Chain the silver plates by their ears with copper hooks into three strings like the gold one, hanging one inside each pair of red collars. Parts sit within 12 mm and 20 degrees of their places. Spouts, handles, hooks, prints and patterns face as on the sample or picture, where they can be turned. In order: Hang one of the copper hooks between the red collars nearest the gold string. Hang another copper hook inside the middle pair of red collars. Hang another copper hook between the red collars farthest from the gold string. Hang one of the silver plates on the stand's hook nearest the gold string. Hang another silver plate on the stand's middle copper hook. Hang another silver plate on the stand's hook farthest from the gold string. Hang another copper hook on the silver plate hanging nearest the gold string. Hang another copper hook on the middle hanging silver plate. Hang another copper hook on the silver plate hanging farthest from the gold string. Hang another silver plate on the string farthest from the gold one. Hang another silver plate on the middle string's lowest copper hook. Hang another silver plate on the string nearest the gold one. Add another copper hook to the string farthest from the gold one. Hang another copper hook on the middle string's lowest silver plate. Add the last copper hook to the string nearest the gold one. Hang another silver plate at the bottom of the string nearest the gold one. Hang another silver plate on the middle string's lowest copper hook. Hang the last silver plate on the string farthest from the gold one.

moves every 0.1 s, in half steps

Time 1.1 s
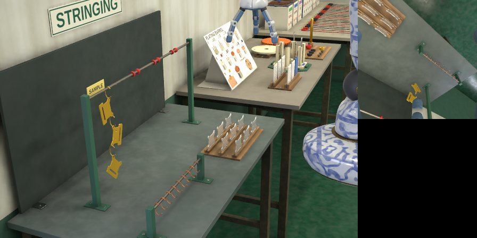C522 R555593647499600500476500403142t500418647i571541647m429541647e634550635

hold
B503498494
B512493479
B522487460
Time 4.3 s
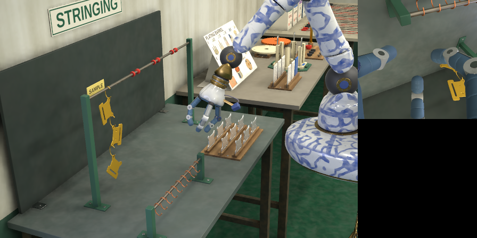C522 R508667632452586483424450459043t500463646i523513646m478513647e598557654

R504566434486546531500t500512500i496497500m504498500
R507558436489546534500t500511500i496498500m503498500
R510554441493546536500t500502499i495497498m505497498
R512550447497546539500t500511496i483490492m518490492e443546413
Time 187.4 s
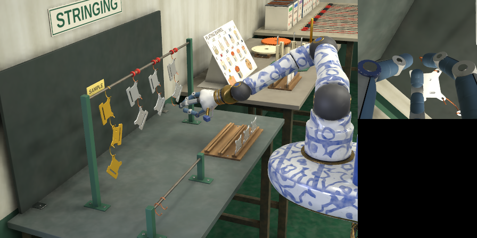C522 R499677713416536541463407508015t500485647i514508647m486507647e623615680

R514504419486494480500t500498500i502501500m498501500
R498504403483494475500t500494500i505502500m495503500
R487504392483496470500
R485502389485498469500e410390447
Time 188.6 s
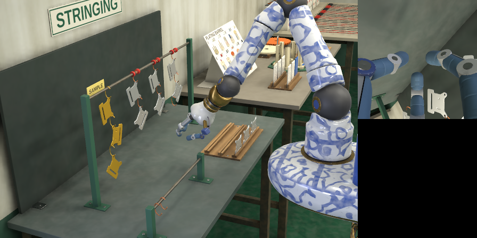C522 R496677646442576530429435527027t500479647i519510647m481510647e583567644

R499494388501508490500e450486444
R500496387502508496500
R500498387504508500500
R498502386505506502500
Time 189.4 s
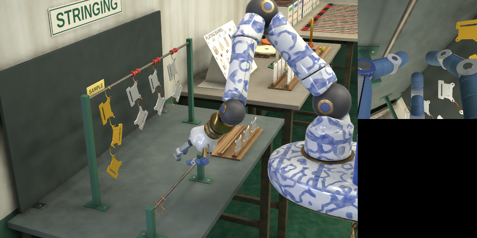C522 R496678599444572540434431530027t500479647i519510647m481510647e556572622

R495522386508498523500e412560414
R494528388510496529500e416570401
R493534391511494531500e425582388
R493542394511490535500e435592381
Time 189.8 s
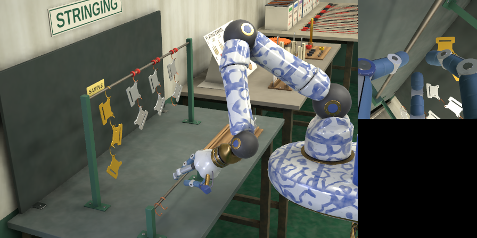C522 R495683576431558544447419524027t500479647i519510647m481510647e538586602

R489546400510488538500
R487550416509488536500
R482550436506488531500e487578399
R476546465505492520500e498552428
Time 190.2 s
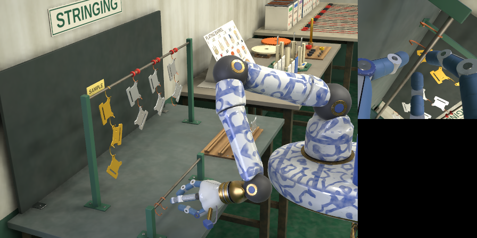C522 R491693558416536542468407515027t500479647i519510647m481510647e531605579

R472540491501494511500
R480524502
R493510504
R498500501500500500500
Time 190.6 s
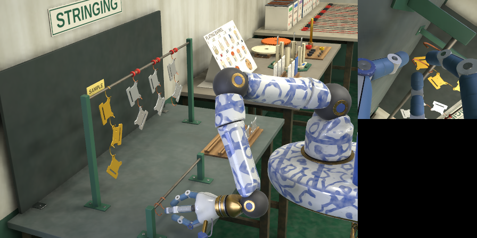C522 R488698557414531540472405513027t500479647i519510647m481510647e531610574

hold
hold
R498504513503498498500t500503500i496498500m503499500
R493508525505498497500t500505500i494497500m505497500
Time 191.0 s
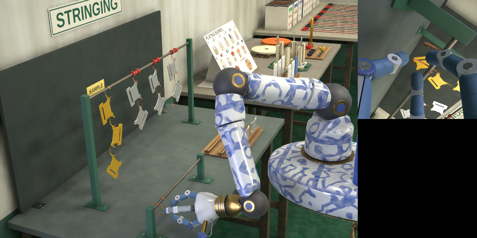C522 R487699557414531540472405512026t500479647i518510647m482510647e530610575

R488510528505498497500t500505500
R487508521505498497500t500501499i498499499m502499499
R486508512505498497500t500503499i496498498m504498498
R485506511t500502500i499499500m502499500
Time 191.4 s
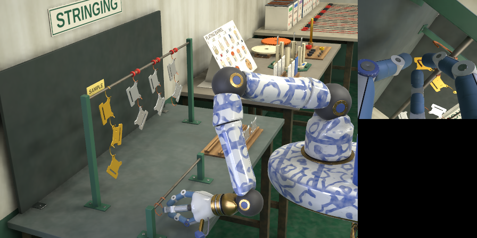C522 R485700562414531540470405508016t500483646i513507646m486508646e530610577

R488504507502500499500t500502500i497498499m503499499
R491502505502500499500
R495502503t500501500i500501500m500500501
Rt500502499i498499499m501499499
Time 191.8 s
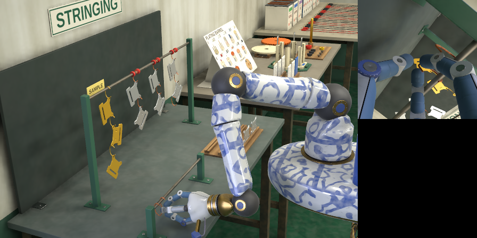C522 R483701563414531540469405507011t500485646i511506646m489507646e529611577

hold
Rt500502501i499499501m502499501
Rt500503501i498499501m502499501
Rt500503501i498499501
Rt500505500i496498500m504497500
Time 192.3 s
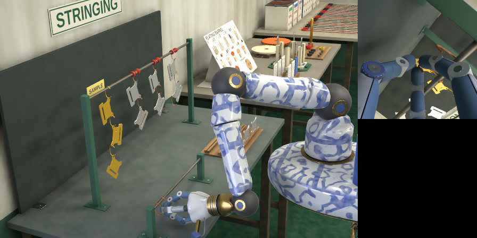C522 R482701563414531540469405507005t500489647i509505647m491506646e529611577

Rt500505500i496498500m504498500
Rt500505500i496497500m504498500
R500498500t500502499i497498499m502499499
R499492503493502504500i497498497m503498497
